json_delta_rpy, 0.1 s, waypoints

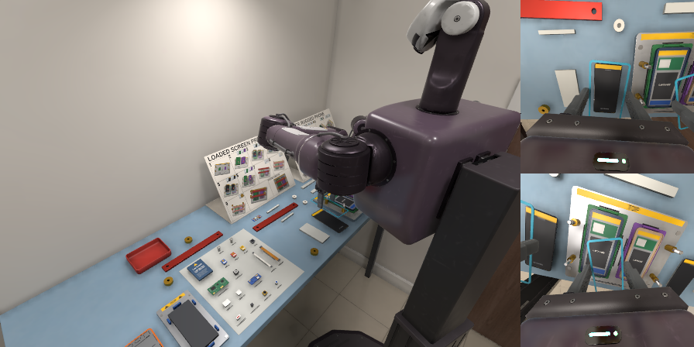R 448 -219 90, 0 0 -100, 62 -78 0, 60. L 410 -57 91, 0 0 -100, 21 -98 0, 68. Base. Camera -291 590 774, 77 -38 -51, -45 -89 -1

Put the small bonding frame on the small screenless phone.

{"right": {"position": {"x": -0.4, "y": 0.9, "z": 0.4}, "rotation": {"roll": -0.3, "pitch": -0.2, "yaw": -0.2}, "grip": 0.51}, "left": {"position": {"x": 0.3, "y": 1.2, "z": 0.0}, "grip": 0.59}, "base": {"forward": 22.3, "left": -86.1, "turn_left": 3.4}}
